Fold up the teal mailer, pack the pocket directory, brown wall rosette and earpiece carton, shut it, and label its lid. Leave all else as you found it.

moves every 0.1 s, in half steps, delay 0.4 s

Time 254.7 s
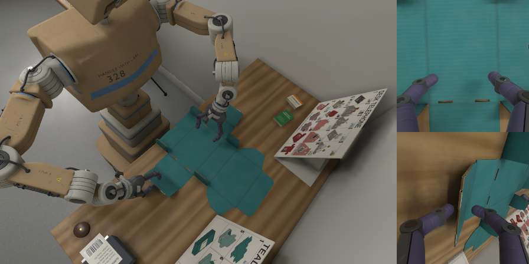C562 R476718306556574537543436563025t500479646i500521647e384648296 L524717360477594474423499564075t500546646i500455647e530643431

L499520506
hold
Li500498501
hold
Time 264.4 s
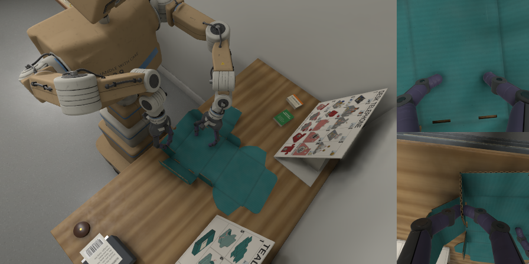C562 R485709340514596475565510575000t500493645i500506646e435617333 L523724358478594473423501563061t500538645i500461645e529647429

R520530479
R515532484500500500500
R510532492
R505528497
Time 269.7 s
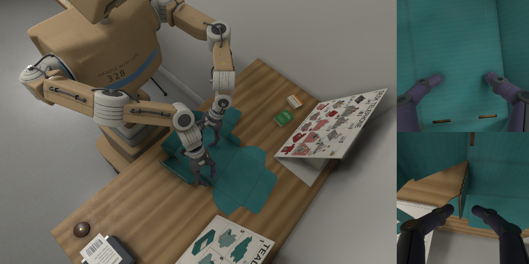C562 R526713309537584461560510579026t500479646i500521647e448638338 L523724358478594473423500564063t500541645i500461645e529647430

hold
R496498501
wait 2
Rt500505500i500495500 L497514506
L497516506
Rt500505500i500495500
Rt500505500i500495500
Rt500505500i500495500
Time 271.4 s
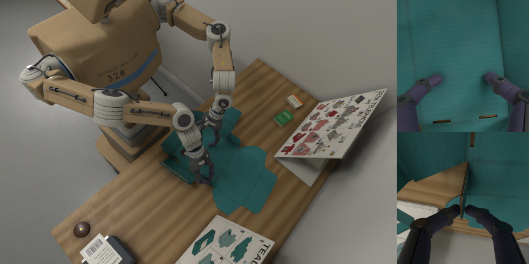C562 R526713309537584461560510579001t500491646i500509647e448638337 L523724358478594473423500564063t500541645i500461645e529647430

hold
hold
Rt500521488
hold
R496496501
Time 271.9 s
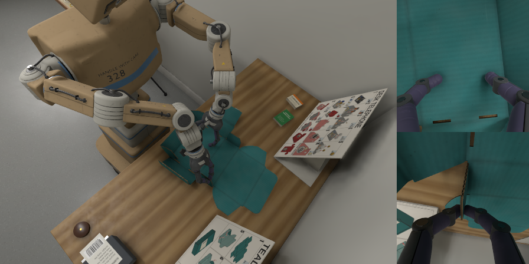C562 R526713309537584461560510579000t500493645i500507646e448638337 L523724358478594473423500564063t500541645i500461645e529647430

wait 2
R496496501
R491490502
R484484507
R477480512
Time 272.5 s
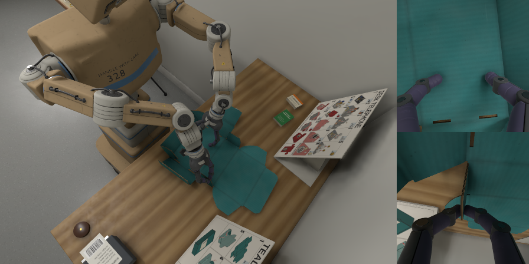C562 R526713309537584461560510579000t500493645i500507646e448637337 L523724358478594473423500564063t500541645i500461645e529647430

R472480517
R467482523
R465486526 L499516508
R462490528
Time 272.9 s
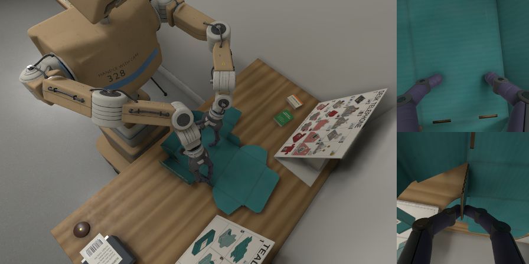C562 R524711310537584461560510579000t500493645i500507646e446635335 L523724358478594473423500564063t500542645i500462645e529647430

R464492528
R464498528
R464504528
R464512530e493492495
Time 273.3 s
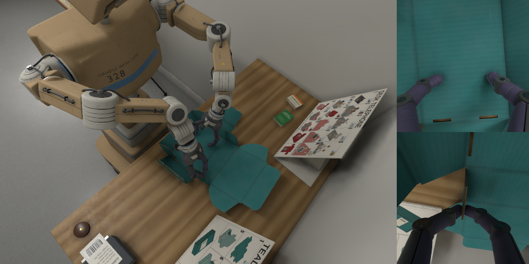C562 R519709313538584461560510579000t500493645i500507646e443631332 L523724357477594473424500565066t500545645i500462645e529647430

R464518528
R467526524
R469530523
R474532518
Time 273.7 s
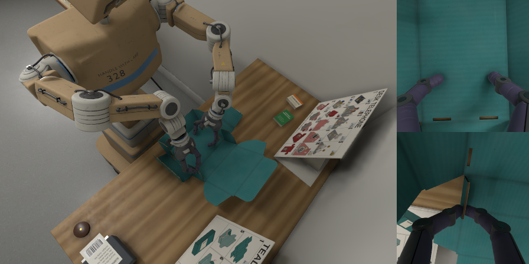C562 R512709319539583460560510579000t500494645i500507646e439627329 L523724358477594473424500565067t500547645i500463645e529647430

R482532511
R489528506
R496522501
hold
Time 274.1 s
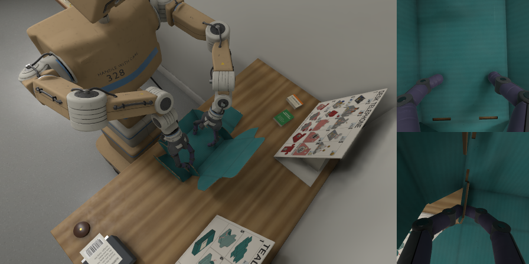C562 R506711323539583460560509579000t500494645i500507645e438627328 L522724358477593473424500565067t500546645i500462645e529647429

hold
R496520499501502504500
R492522501502506502500
R489526502502510502500
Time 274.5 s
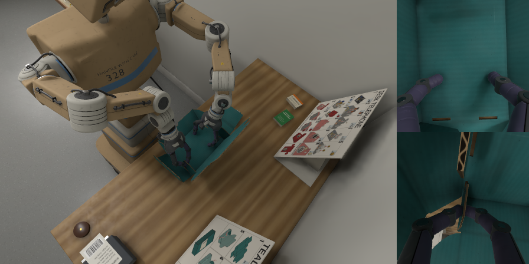C562 R504713325539583461560510579000t500494645i500507645e438628328 L522724358477593473424500565067t500546645i500462645e529648429

R490526500501510504500
R490524500501508504500
R492520499502506502500
R496516499
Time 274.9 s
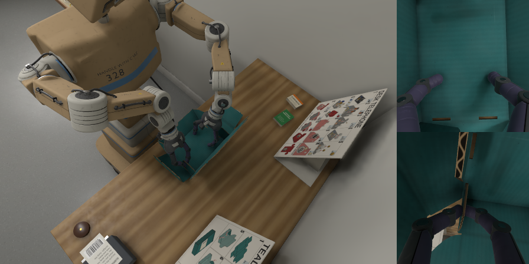C562 R503714325538583460562509578000t500494645i500507645e439629328 L522724358477593473424500565067t500546645i500462645e529648429

R498514498
hold
hold
L504476511
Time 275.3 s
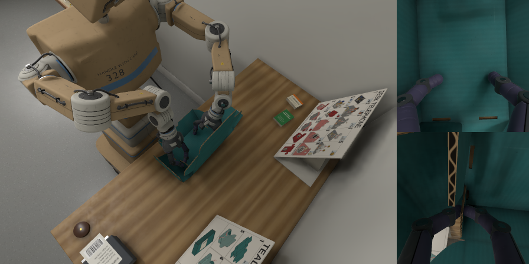C562 R501716326535584458566509574000t500493645i500506645e440630329 L522724358477593473424500565067t500546645i500462645e529648429

L507438520t500501501i500491502
L509408526495500503500t500503500i500493500
R496510501 L511404539491500506500t500504500i500494500
L522414549484500511500t500504500
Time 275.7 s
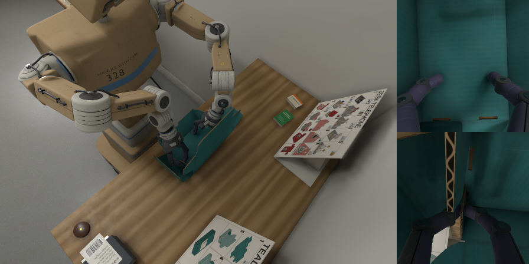C562 R501716326535584458566509574000t500493645i500506645e440630329 L522723358477594473424500565068t500546645i500461645e529647430

L530424558479500514500
L539442564476500518500
L543462565476500520500e536514602
L548484562476502522500
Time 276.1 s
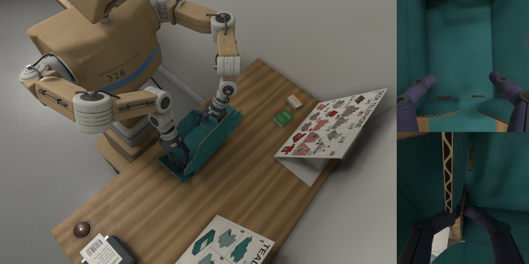C562 R501716326535584458566509574000t500493645i500506645e440630329 L525706364475592469423501564080t500549646i500452647e536639442

L548500562475502524500
L550510560477502526500
L547510555479502525500
L528508536487502516500
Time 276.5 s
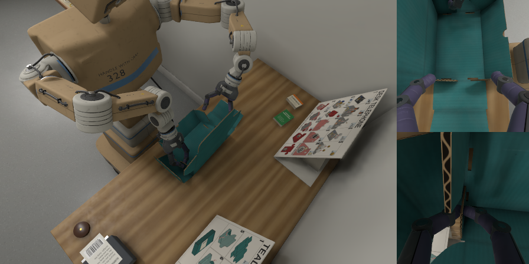C562 R501716326535584458566510574000t500493645i500506645e440630329 L533696375466583455423502564083t500551646i500451647e543640459

L508502512495500505500
hold
hold
hold
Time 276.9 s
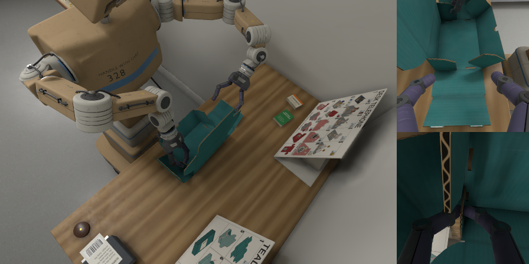C562 R501716326535584458566510574000t500493645i500506645e440630329 L544697389451565442424500564084t500551646i500451647e547649476

hold
L494498499
L492500497
hold
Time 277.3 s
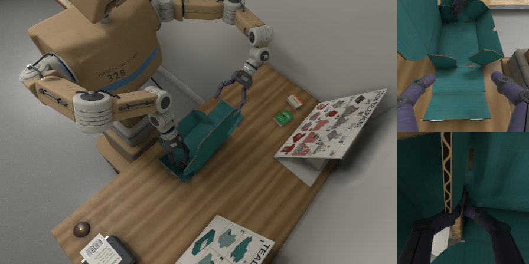C562 R501716326535584458566510574000t500493645i500506645e440630329 L545697389450564441423500564084t500551646i500451647e547649476

L496498499
hold
hold
Lt500503500i500497500
Lt500516499i500483499
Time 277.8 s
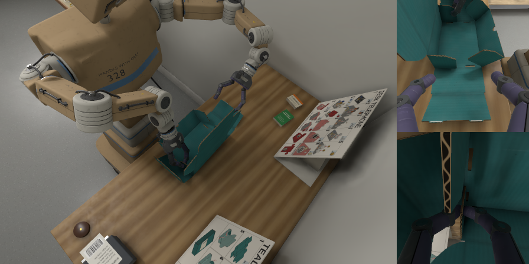C562 R501716326535584458566510574000t500493645i500506645e440630329 L544697389451564442423500564084t500551646i500451647e547649476

Lt500534492i500464492
Lt500541485i500456485
Lt500535482i500462483
Li500478487
Lt500510492
Lt500506494
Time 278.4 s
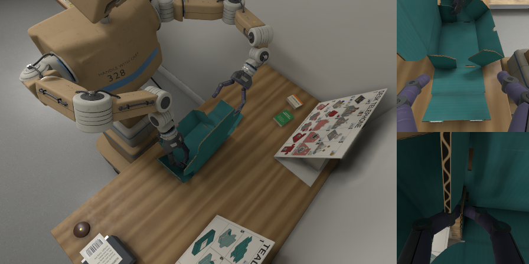C562 R501716326535584458566510574000t500493645i500506645e440630329 L544697389450564442423500564126t500574643i500428644e547649476

Rt500522487i500471482
L488516490
L473546469
L460570452
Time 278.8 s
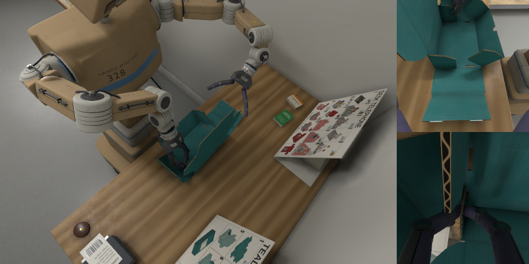C562 R501716326535584458566510574000t500493645i500506645e440630329 L544697389450564442423500564126t500601627i500399630e547649476

L457576445
L460564452
L468546462
L473532471
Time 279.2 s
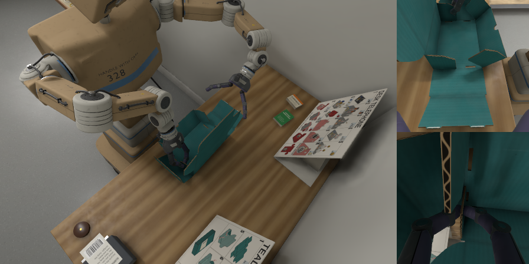C562 R501716326535584458566510574000t500493645i500506645e440630329 L541704385450564442424499565126t500602626i500398629e547655473

L474524473
L474522473
L475520471e493512474
L480514478e495506481
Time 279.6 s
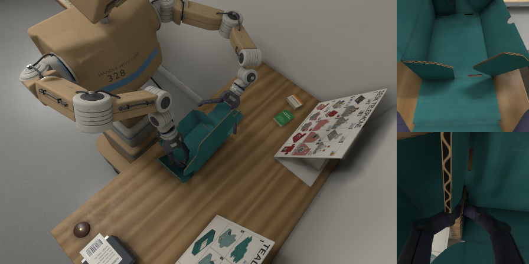C562 R501716326535584458566510574000t500493645i500506645e440630329 L535716376450564442424499565126t500602626i500398629e546661467

L488506486
hold
hold
Lt500499501
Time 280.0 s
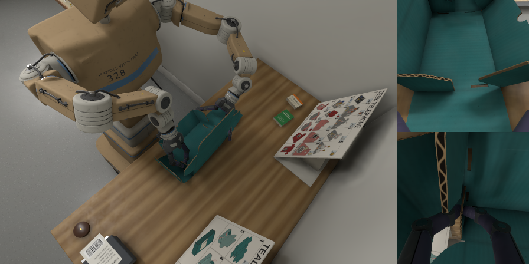C562 R501716326535584458566510574000t500493645i500506645e440630329 L530721370450564442424499565126t500602626i500398629e544664462

Lt500499500i500513508
L501494496
L503492494i500513508
L505492495t500499501i500498499
L505492497t500494505i500502502
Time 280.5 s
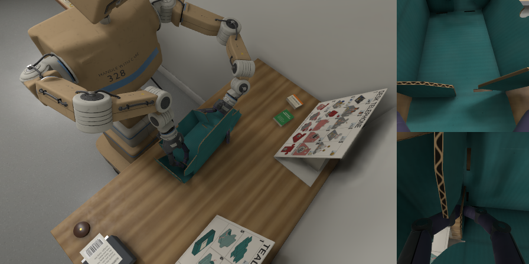C562 R501716325535584458566510574000t500493645i500506645e440630329 L529723369450564442424499565126t500602626i500398629e544665461

L505492497t500489508i500514507
L505490497t500485510i500523511
L505490497
L503492496t500483510i500520507
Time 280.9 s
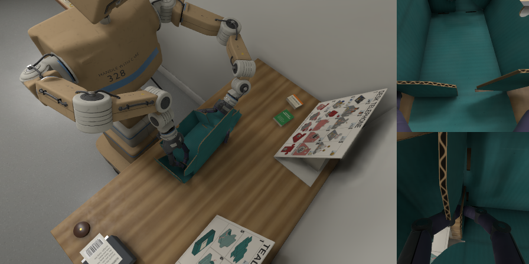C562 R501716325535584458566510574000t500493645i500506645e440630329 L530722368450564442424499565126t500601626i500409636e544664461

L501492496t500485509i500517505
Lt500480512i500521507
L498494498t500485510i500514506
Lt500490507i500509505
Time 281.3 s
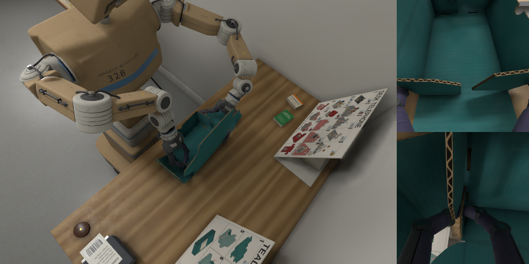C562 R501716325535584458566510574000t500493645i500506645e440630329 L531721368450564442424499565126t500593632i500422643e544663460

Lt500494504i500505503
Lt500496503i500504502
Lt500497502i500503501
Li500502501
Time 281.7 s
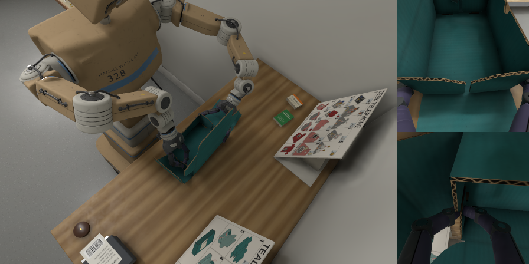C562 R501716325535584458566510574000t500493645i500506645e440630329 L532720368450564442424498565126t500585639i500427645e544663459

Lt500496502i500501501
Li500501501
Li500501501
hold
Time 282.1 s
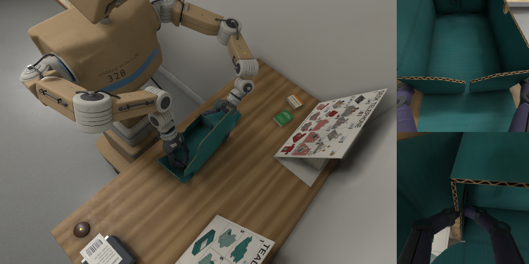C562 R501716325535584458566510574000t500493645i500506645e440630329 L532720368450564442424498565126t500587639i500425645e544663459

Lt500496503i500502501
Li500502501
Rt500512494i500485493 Lt500495503
Rt500501500i500499500
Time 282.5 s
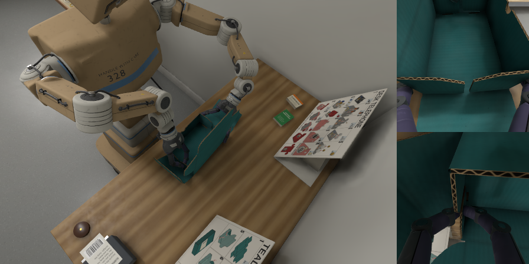C562 R501716325535584458566510574000t500493645i500506645e440630329 L532721368450564442424499565126t500588638i500422644e544663459

Rt500498500i500502500 Li500501501
Rt500496500i500504500
Rt500490499i500512500 Li500502501
Rt500485500i500517501
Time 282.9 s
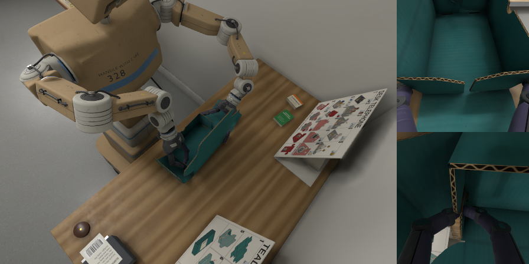C562 R501716325535584458566510574000t500492645i500506645e440630329 L532721368450564442424499565126t500589638i500421644e544663459

Rt500489500i500513501
Ri500507501
Ri500502501
hold
